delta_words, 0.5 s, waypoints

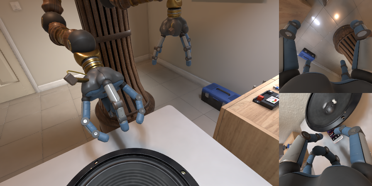R -74 309 296, 41 64 -65, -34 77 55, 0, tips 0 -25 179, 52 0 179, 0 -26 114, -52 0 179. L 142 294 740, 0 100 0, -87 0 -50, 195, tips 0 110 179, 110 0 179, 0 -110 179, -110 0 179. Camera 460, -5 56 82, 100 8 0

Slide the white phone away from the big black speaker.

R down 83t500500500i500500500m500500500r500500500 L down 83 away 1 tipaway 0
